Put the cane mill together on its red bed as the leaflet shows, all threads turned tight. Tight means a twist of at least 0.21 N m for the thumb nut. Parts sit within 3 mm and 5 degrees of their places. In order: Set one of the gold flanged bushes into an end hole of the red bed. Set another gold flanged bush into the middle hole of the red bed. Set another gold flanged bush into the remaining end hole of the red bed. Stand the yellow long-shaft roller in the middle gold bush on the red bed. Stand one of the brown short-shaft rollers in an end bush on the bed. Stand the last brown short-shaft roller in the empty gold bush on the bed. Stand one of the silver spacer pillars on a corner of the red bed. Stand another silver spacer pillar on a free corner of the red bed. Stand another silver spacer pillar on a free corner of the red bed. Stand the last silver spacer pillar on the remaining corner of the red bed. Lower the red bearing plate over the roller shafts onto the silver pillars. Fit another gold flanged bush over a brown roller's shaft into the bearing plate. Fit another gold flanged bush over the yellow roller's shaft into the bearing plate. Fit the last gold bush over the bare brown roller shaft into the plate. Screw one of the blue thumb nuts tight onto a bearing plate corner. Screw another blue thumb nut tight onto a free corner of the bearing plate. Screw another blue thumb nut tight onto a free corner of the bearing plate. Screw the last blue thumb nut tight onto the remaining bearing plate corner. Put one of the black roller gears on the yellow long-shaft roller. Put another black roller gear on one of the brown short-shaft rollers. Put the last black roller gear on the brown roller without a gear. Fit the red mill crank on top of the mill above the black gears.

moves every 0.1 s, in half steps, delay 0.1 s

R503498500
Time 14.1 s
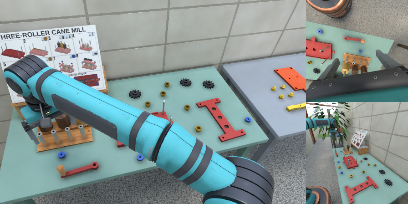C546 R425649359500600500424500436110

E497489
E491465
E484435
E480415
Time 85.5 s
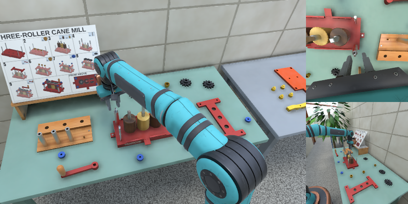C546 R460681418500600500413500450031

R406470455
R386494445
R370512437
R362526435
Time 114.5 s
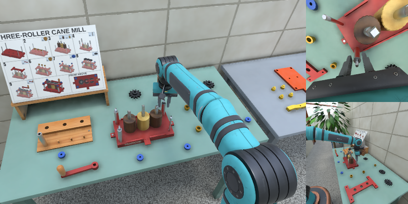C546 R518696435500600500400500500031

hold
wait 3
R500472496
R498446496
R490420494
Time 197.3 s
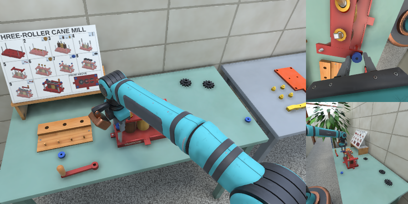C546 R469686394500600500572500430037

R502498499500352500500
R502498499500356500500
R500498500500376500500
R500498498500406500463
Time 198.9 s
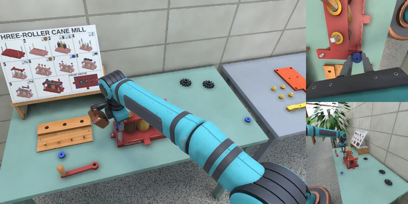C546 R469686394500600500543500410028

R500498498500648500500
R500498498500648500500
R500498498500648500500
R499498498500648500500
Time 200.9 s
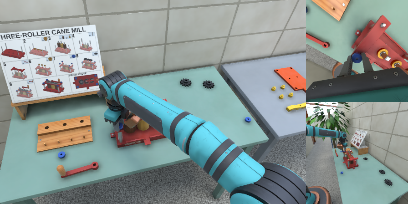C546 R469687394500600500548499588028

hold
hold
R499498498500500500500
hold
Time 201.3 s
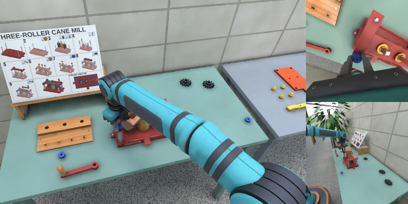C546 R469687394500600500560500580028

R502498499
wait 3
R500498497500476500510
R499498498500450500509
R499498498500412500500
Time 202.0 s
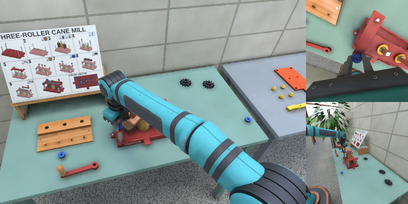C546 R469687394500600500555500583037

R499498498500384500500
R501498497500366500500
R501496498500358500500
R502496498500354500500
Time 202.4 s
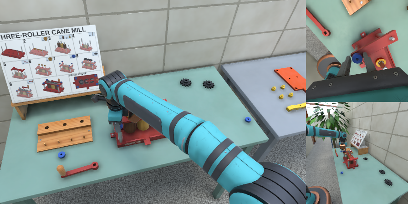C546 R469687394500600500495500600037

R502496500502354500500
R501498498502354501500
R501498498502354501500
R501498499500354500500
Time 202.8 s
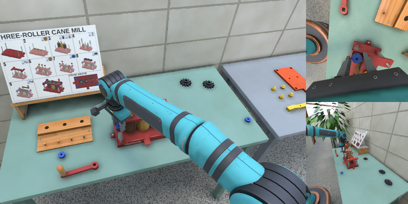C546 R469686394500600500423500564037

R502498499500354500500
R502498499500354500500
R502498498500354500500
R502498498500354500500
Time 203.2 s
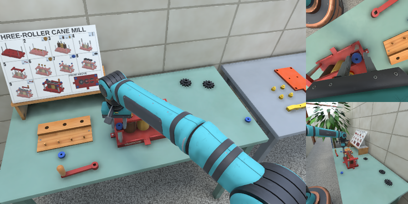C546 R469687394500600500401500487037

R500498498500358500500
R501498498499378502500
R501498498499406502486
R501498499499462501500
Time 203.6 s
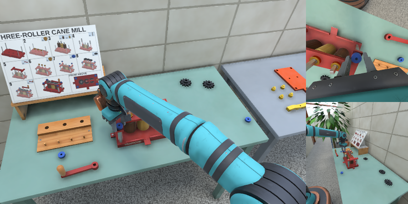C546 R469687394500600500437500422037

R502498499500516500500
R501498497500572500500
R501498497500610500500
R500498497500634500494
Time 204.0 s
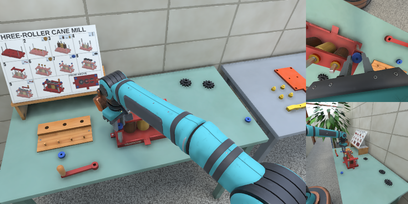C546 R469687394500600500431500428028

R500498497500642500500
R499498497500644500500
R499498497500640500500
R500498498500622500500
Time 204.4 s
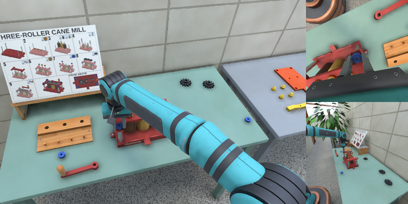C546 R469687394500600500400500497028

R500498498500600500500
R500498498500576500500
R499498498500560500500
R499498498500552500500
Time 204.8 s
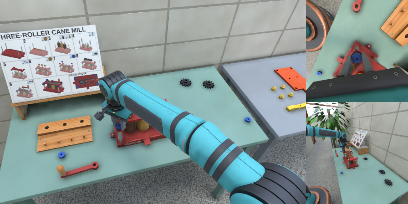C546 R469687394500600500413500550028

R499498498500548500500
R499498498500548500500
R500498497500546500500
R500498497500546500500
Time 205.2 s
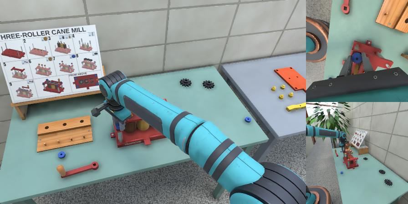C546 R469687394500600500429500571028

R500498497500546500500
R500498497502546501500
R500498497502546501500
R499498497502548501500
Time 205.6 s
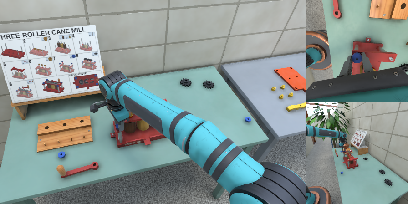C546 R469687394501600500449500586028

R499498497502546501500
R499498497500538500500
R501498498500492500500
hold
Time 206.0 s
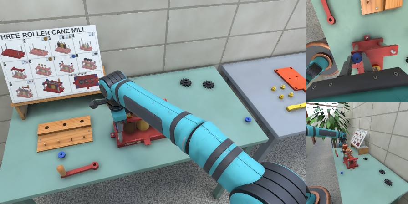C546 R469687394500600500468500595028

hold
hold
hold
R501498498500508500500
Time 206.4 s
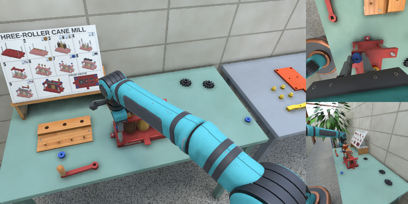C546 R469687394501600500460500592028

R501498498500518500500
R501498498500520500500
hold
hold
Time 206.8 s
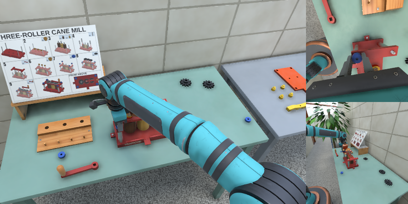C546 R469687394501600500466500594028

hold
hold
R501498498500504500512
hold
hold
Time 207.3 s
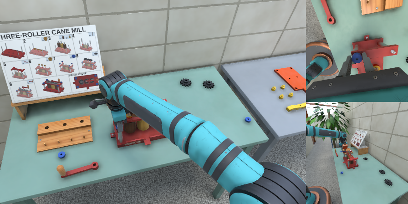C546 R469687394501600500468500595040

hold
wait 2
R503474499
R505454497
R520442498500494500500
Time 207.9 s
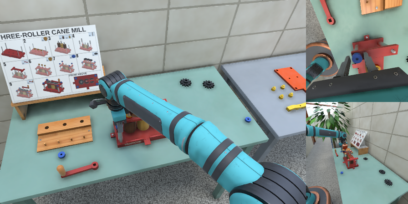C546 R469686394501600500469500595040

R544450495500488500506
R582470494500476500500
R620490492500462500500
R646510491500448500500
